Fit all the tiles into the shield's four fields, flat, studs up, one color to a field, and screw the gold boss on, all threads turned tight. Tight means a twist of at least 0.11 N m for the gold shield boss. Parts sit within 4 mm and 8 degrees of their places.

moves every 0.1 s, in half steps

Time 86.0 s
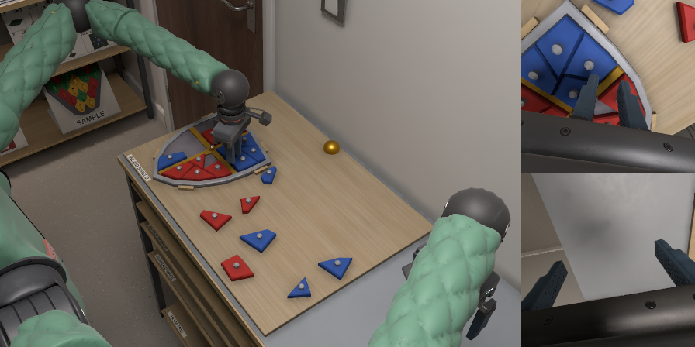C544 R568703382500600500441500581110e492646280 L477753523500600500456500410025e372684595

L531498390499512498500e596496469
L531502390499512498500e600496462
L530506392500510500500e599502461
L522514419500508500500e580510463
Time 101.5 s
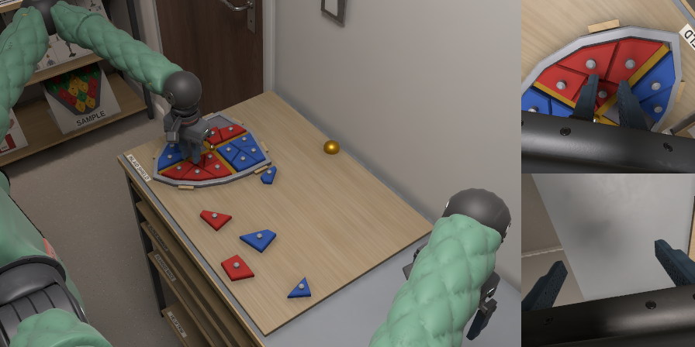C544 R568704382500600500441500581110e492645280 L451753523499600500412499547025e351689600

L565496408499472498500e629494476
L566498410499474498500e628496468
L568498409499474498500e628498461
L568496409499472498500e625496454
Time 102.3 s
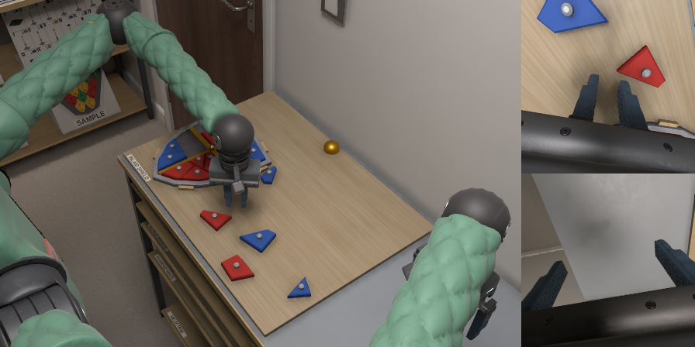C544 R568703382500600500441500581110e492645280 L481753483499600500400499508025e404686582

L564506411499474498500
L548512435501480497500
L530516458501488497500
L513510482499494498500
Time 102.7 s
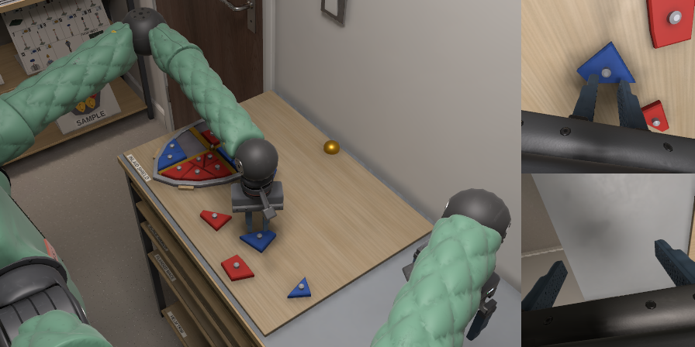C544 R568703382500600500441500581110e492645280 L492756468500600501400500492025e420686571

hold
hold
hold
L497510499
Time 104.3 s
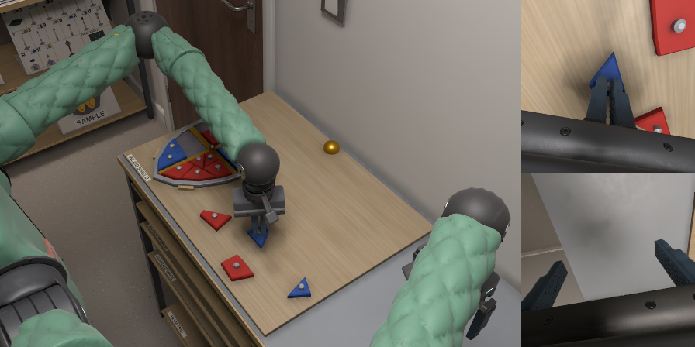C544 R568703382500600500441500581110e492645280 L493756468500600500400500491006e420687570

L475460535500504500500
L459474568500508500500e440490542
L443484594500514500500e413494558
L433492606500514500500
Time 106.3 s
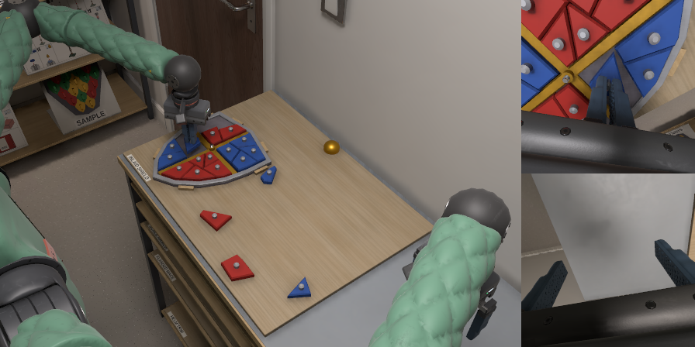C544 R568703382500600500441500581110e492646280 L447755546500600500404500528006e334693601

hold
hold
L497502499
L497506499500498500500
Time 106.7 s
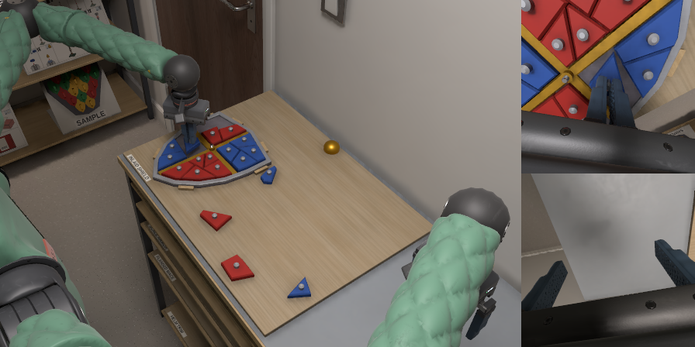C544 R568703382500600500441500581110e492646280 L446755545500600500404500528006e333693601

L498510501
L498512501
L497514499
L497512499500500500514
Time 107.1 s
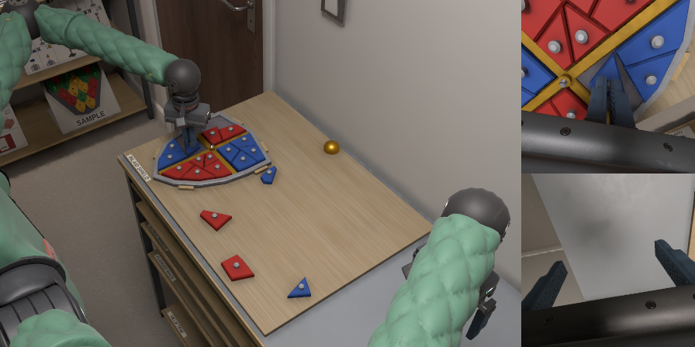C544 R568703382500600500441500581110e492646280 L446758545500600500404500527006e334694602

hold
L498500501
hold
hold
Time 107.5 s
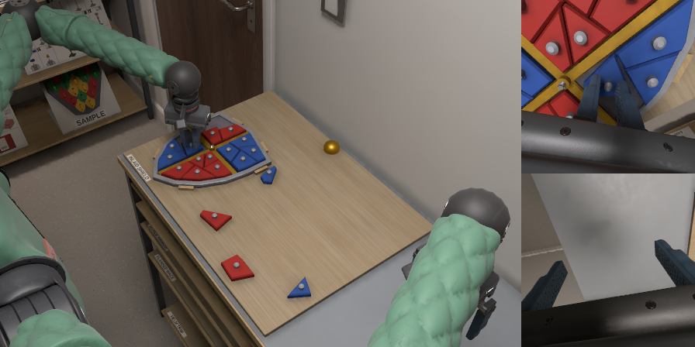C544 R568703382500600500441500581110e492646280 L447760545500600500404500527020e334695602

hold
L497480499e504486500
L498464496
L503464485
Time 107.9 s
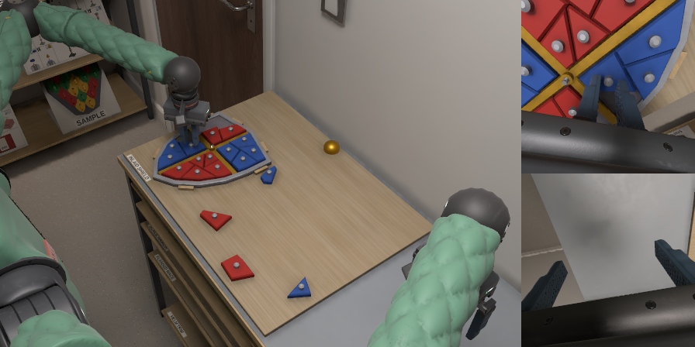C544 R568703382500600500441500581110e492646280 L447755545500600500404500527020e334692601

L510476466500498500505
L519486436500496500500
L529492411500494500500
L533496398500494500500e602492493
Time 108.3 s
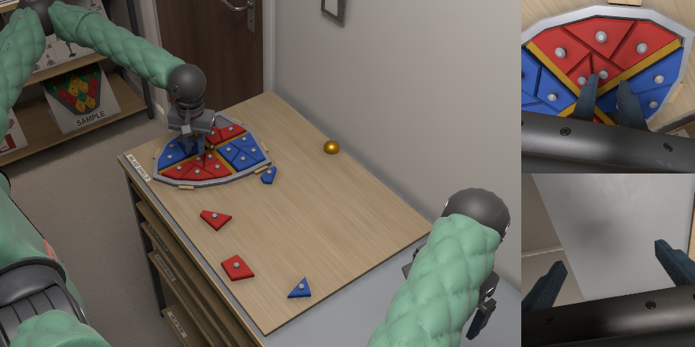C544 R568703382500600500441500581110e492646280 L452753529500600500403500524025e345691601

L534498395500492500500e610490486
L534498395499492498500e612492478
L532500396499494498500e612498474
L531496399499494498500e609496471
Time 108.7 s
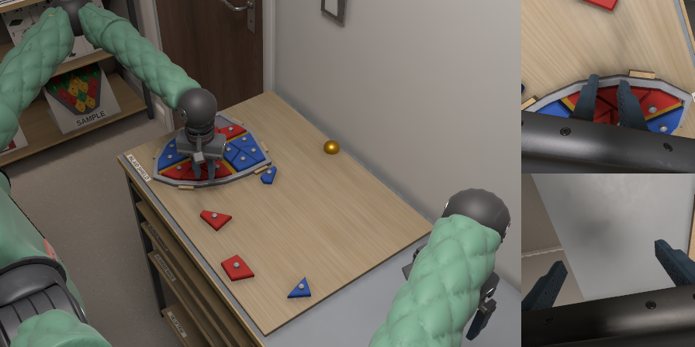C544 R568703382500600500441500581110e492646280 L460753506500600501402500519025e369688597

L533496398497494499500e613496462
L533498398498494501500
L534496395500494500500
L533496393499494498500
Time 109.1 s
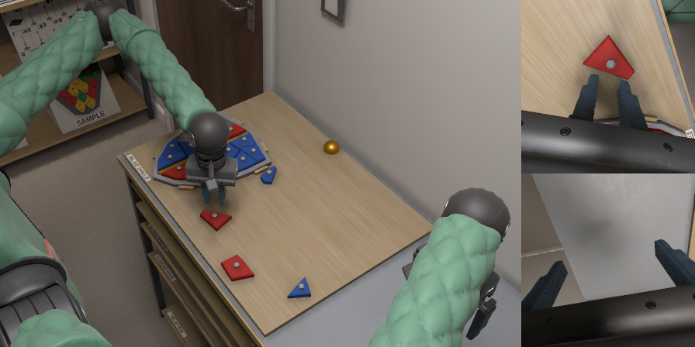C544 R568703382500600500441500581110e492645280 L467753484500600501401500514025e392686588

L533498393499494498500e609500442
L533498398500492500500e605496437
L532498396500492500500e605498428
L533502398499494498500e596504428
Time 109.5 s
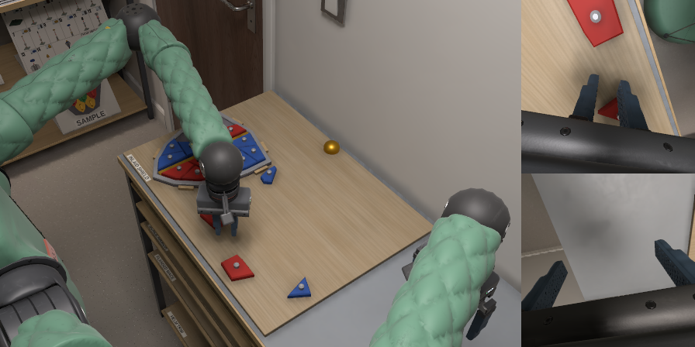C544 R568703382500600500441500581110e492645280 L475753461499600501400499508025e415685574

L531506403499494498500
L523512423
L512516453
L505510479497498499500
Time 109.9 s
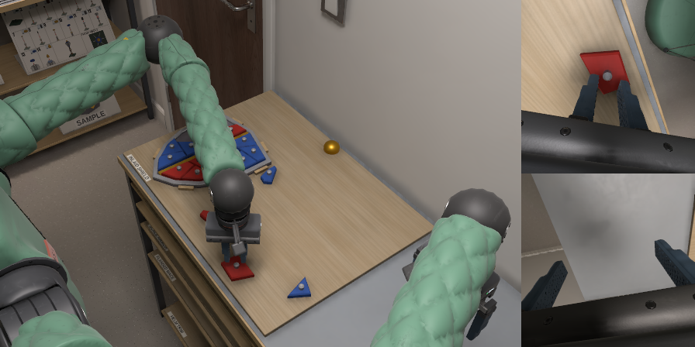C544 R568703382500600500441500581110e492645280 L480756447500600501400500506025e430686562

hold
hold
hold
L497510499
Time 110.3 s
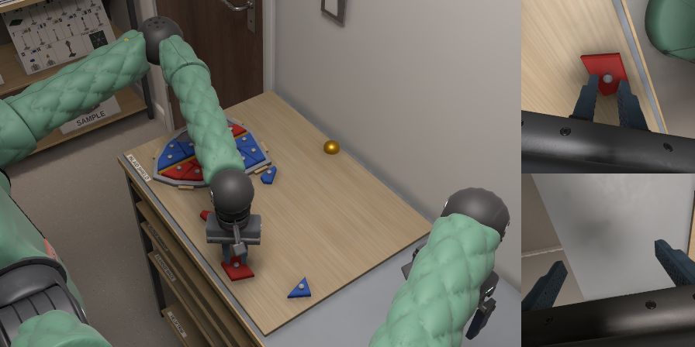C544 R568703382500600500441500581110e492645280 L480756447500600500400500505025e430687562

L497522499
L498522501
L498514501502500499475
L496506502
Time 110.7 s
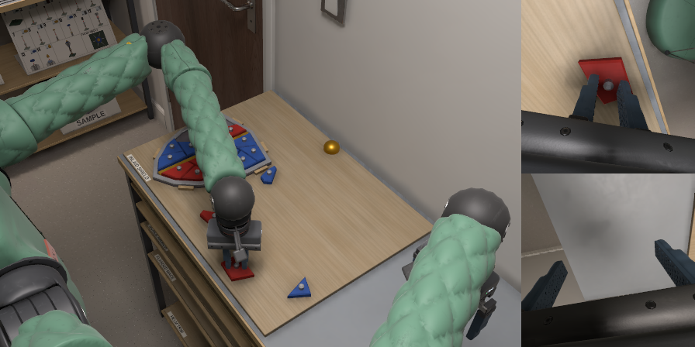C544 R568703382500600500441500581110e492645280 L480761447500600500400500505025e431690561

L496500500
hold
hold
L498498501
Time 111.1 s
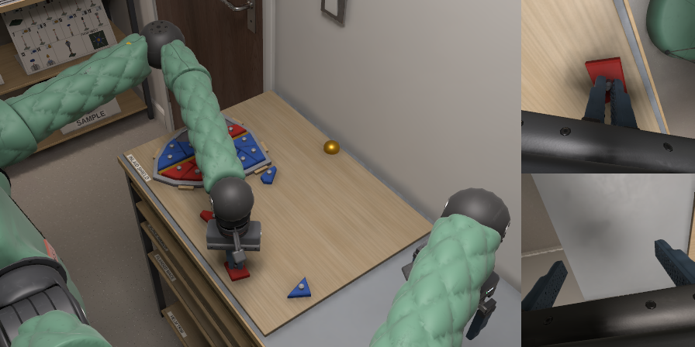C544 R568703382500600500441500581110e492645280 L480761447500600500400500505008e431690561

hold
hold
L498492501
L498472501
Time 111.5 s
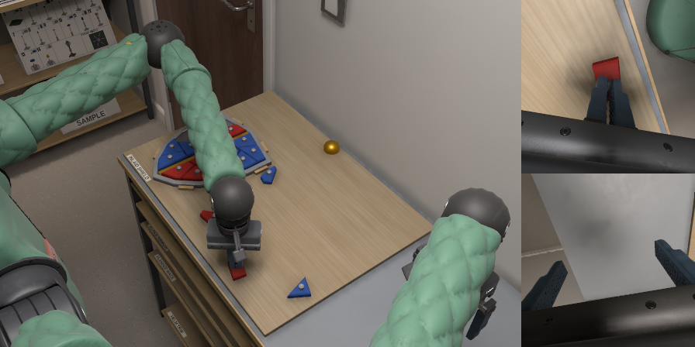C544 R568703382500600500441500581110e492645280 L480760447500600500400500505005e431689561

L496450502
L493448517500494500500
L489460539500486500500
L482474574498472501500e442488550
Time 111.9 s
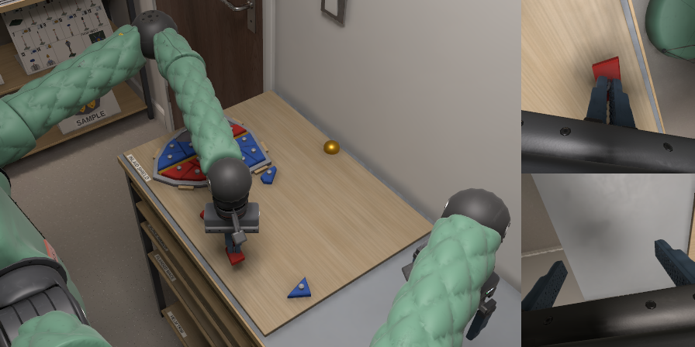C544 R568703382500600500441500581110e492645280 L479751452500600500400500498005e427684565

L477484604500460500500
L473492617500456500500
L473496617500456500500
L474496617500456500500
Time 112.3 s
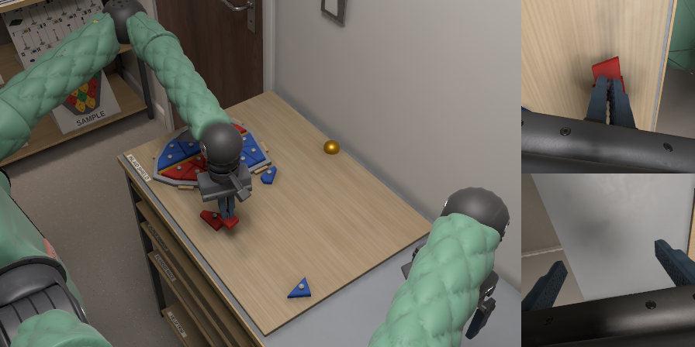C544 R568703382500600500441500581110e492645280 L474750477500600499406500466006e406684580

L473496615500458500500e403500552
L473498615501458502500
L473498617503456501500
L473498619502454499500
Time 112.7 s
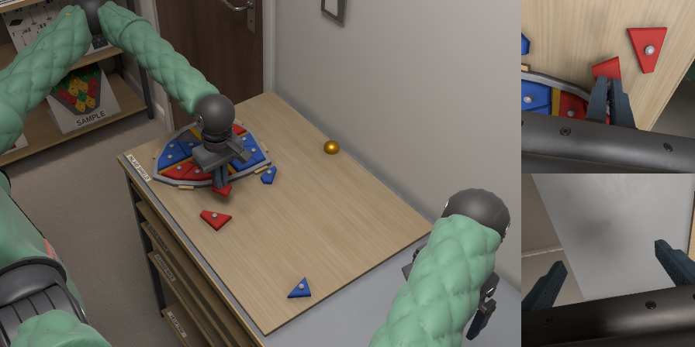C544 R568703382500600500441500581110e492645280 L468750502500600500422500438006e384684591

L473496619500456500500
L473498617500456500500e406506528
L472498613500456500500e413506522
L475496614502458499500e419510517
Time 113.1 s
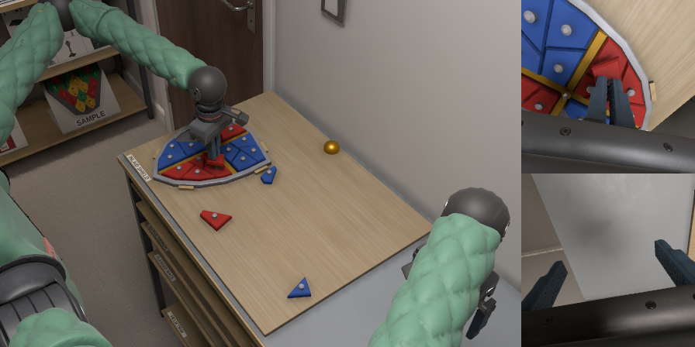C544 R568703382500600500441500581110e492645280 L463750528500600499447499415006e361685598

L474498617502458499500e423512512
L473498619500456500500e424510510
L473498617500456500500e429508507
L473500615503456501500e437508505
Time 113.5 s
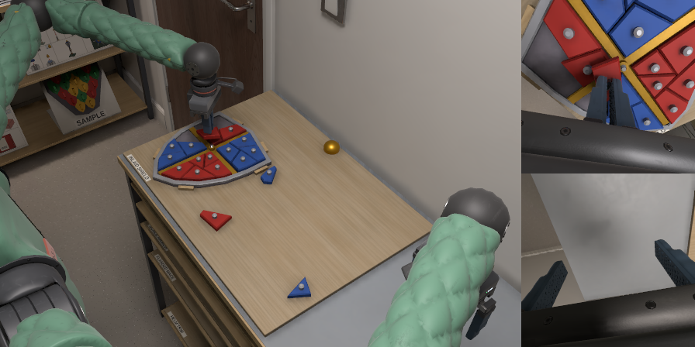C544 R568703382500600500441500581110e492646280 L458750553500600499477499403006e342687601

L475502609503458501500e452510502
L480506584500470500500e467510501
L486510552500482500500
L492518524502490499500
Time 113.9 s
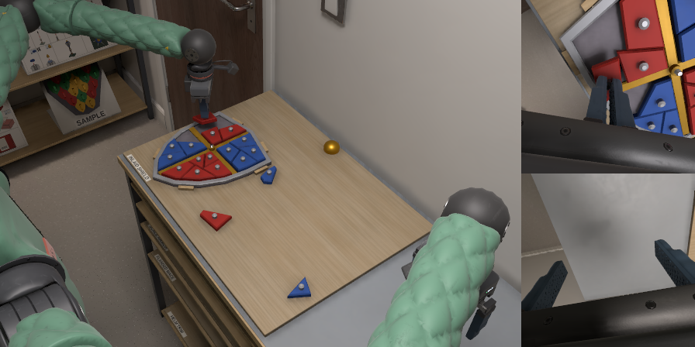C544 R568703382500600500441500581110e492645280 L455752569500600500497500400006e333689601

L497522508
L498514501
L497504499
hold
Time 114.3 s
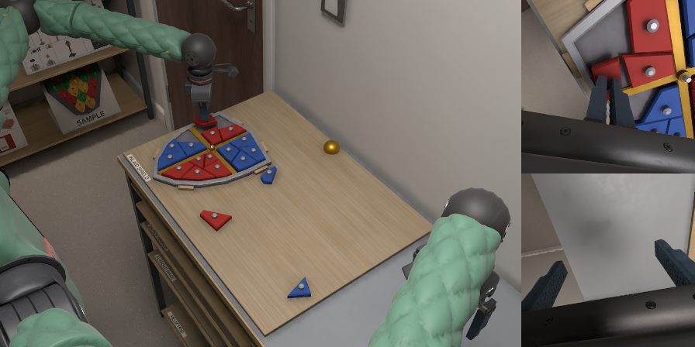C544 R568703382500600500441500581110e492646280 L455755570500600500498500400006e332690601

hold
L499500498500506500500
L501504497500510500500
L502510499
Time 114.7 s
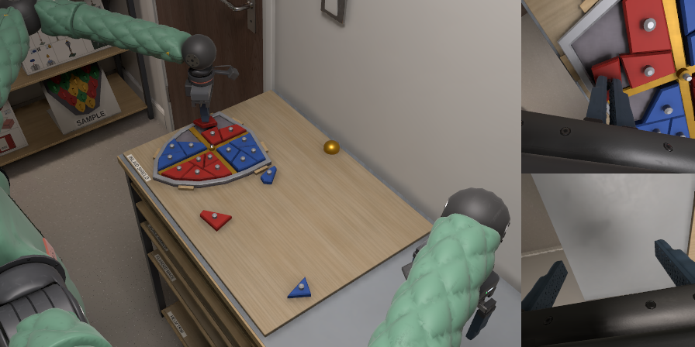C544 R568703382500600500441500581110e492645280 L455756569500600500494500400006e333691601

L500514500
L497514499
L497512499500500500514
hold
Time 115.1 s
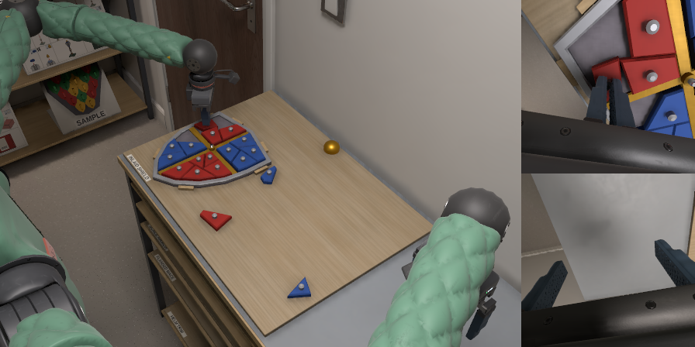C544 R568703382500600500441500581110e492645280 L455759569500600500494500400006e333692601

hold
hold
hold
hold
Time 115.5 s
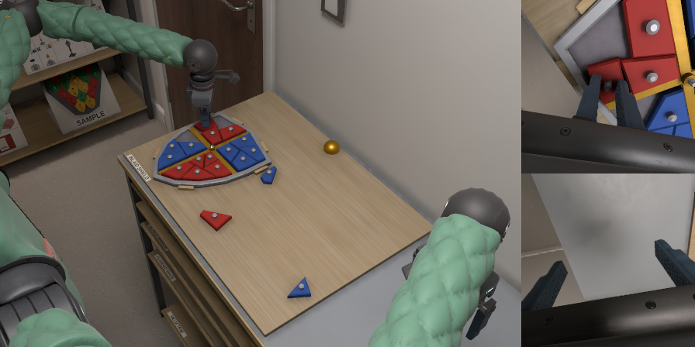C544 R568703382500600500441500581110e492645280 L455759569500600500494500400020e333692601

hold
hold
hold
L496482502
L499466498
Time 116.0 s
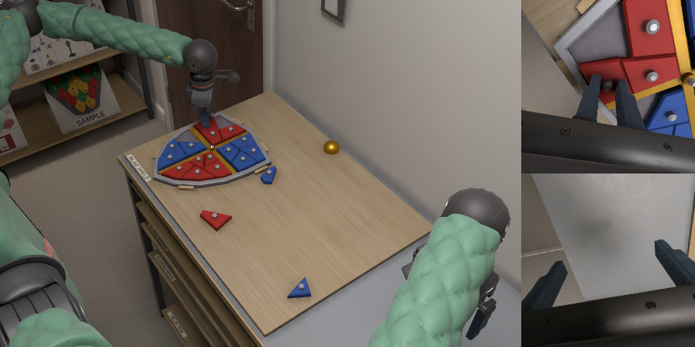C544 R568703382500600500441500581110e492645280 L455758569500600500494500400020e333692601

L505466484500496500500
L513476464500490500504
L528486432500482500500e562486498
L540492407500476500500e583486496
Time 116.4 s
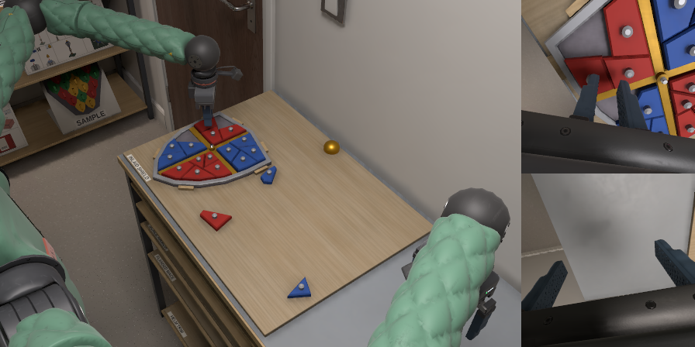C544 R568703382500600500441500581110e492645280 L459753561500600500501500400024e339689601

L545494391500472500500e593486493
L545498391499472498500
L545498391499472498500
L543496395500472500500
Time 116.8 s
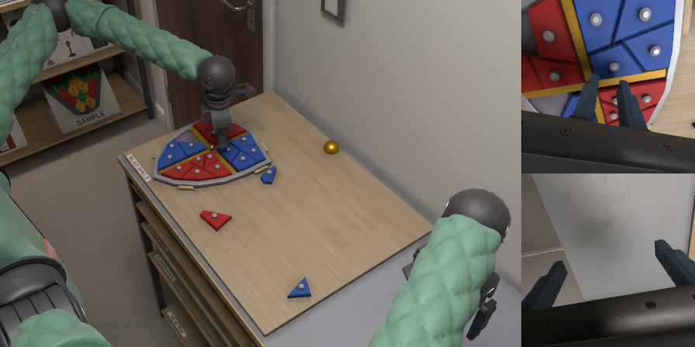C544 R568703382500600500441500581110e492646280 L469753538500600500522500402024e359686599

L545498394500470500500e610488473
L545498391499470498500
L546496393499472498500
L545496394500472500500
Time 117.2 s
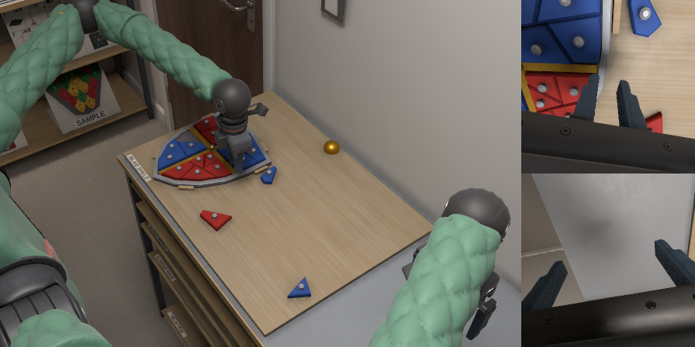C544 R568703382500600500441500581110e492645280 L479753515500600501543500410024e381684593

L545498394500472500500e610492452
L545498391497472499500
L545496394499472498500
L544498392499470498500
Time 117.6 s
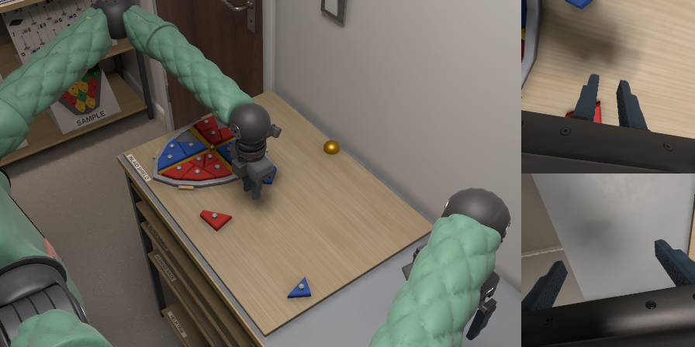C544 R568703382500600500441500581110e492645280 L490753491500600500561500421024e403682582

L544496392499472498500e600498433
L545496394500472500500e598496427
L545496391500472500500e597496421
L545498396499472498500
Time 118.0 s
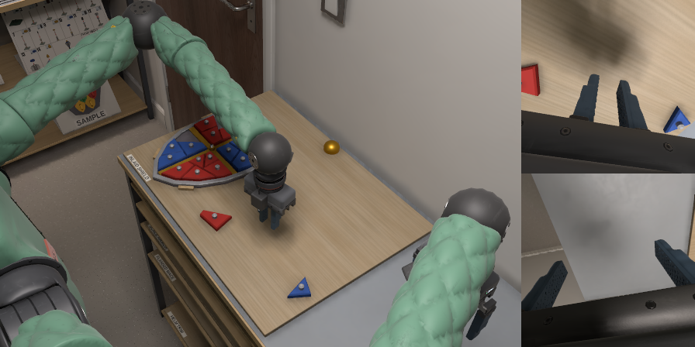C544 R568703382500600500441500581110e492645280 L500753468499600501577501436024e423680567

L546496393499470498500
L543498395499472498500
L544502392499472498500
L544506397499472498500
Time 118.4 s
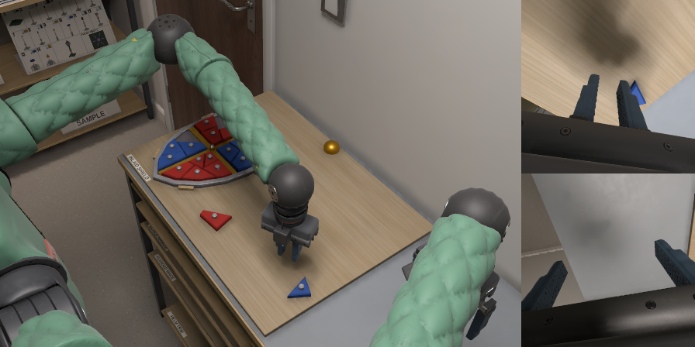C544 R568703382500600500441500581110e492645280 L510753444500600500589500454024e441680548

L532512423499478498500
L519514450499486498500
L507510478
hold
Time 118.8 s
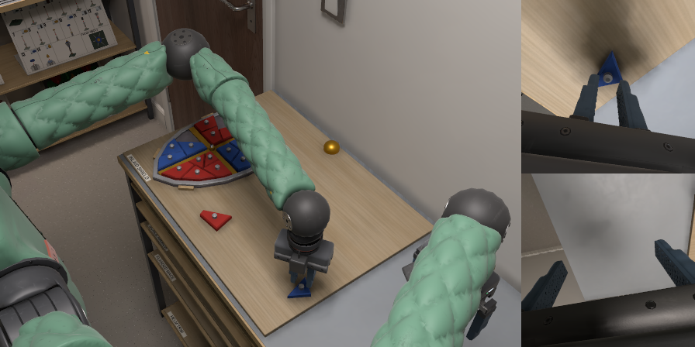C544 R568703382500600500441500581110e492645280 L516756432500600500594500465024e448681538

hold
L496496502500500500500
L497498499
L497510499
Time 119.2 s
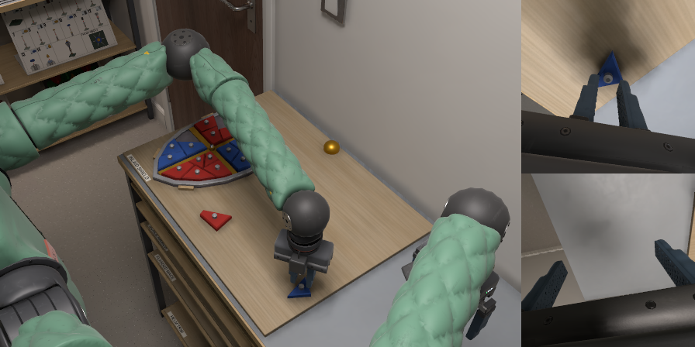C544 R568703382500600500441500581110e492645280 L515756432500600500594500465024e448682538

L497520499
L496520502
L498512501500502500476
L498506501
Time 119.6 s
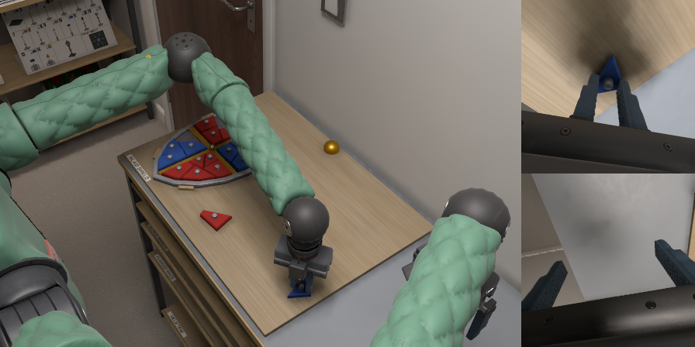C544 R568703382500600500441500581110e492645280 L515761432500600500593500464024e449684538

hold
hold
hold
hold
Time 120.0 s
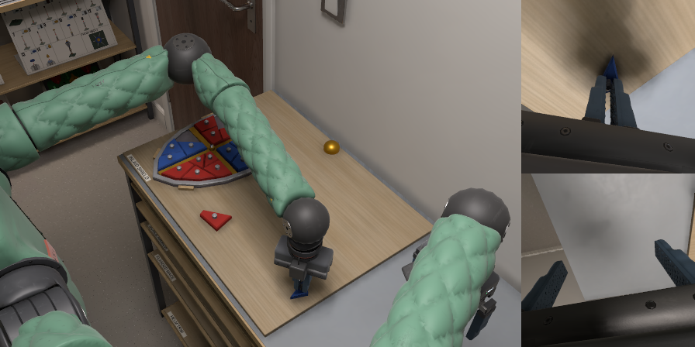C544 R568703382500600500441500581110e492645280 L515761432500600500593500464007e449684538

L497492499
L497472499
L495450503
L489448517500506500500
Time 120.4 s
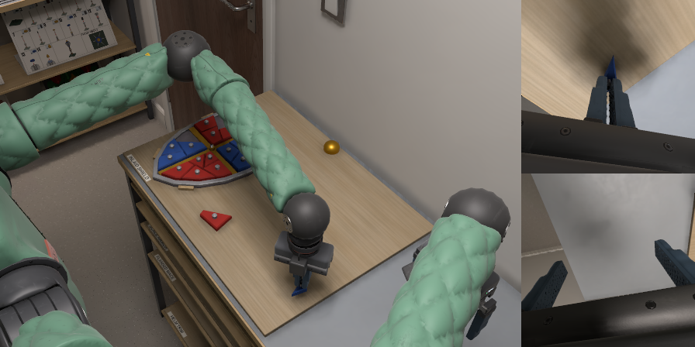C544 R568703382500600500441500581110e492645280 L515756432500600500593500464005e448682538

L478460536500514500500
L459474566500528500500
L445482594500540500500
L438490608500546500500
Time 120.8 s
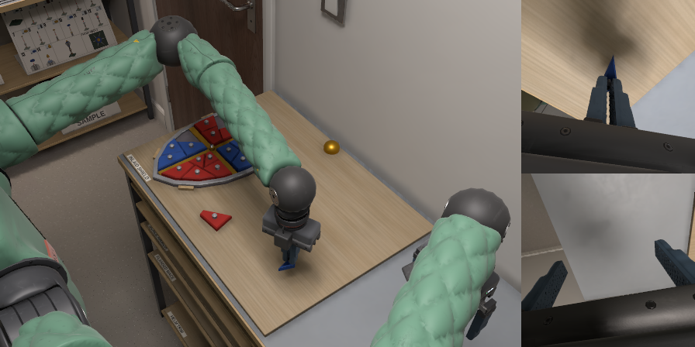C544 R568703382500600500441500581110e492645280 L508750446500600500584500446005e438679551

L438496606500546500500e427512582
L438498603501544502500e425510577
L438498603501544502500e418508576
L438498606501546502500
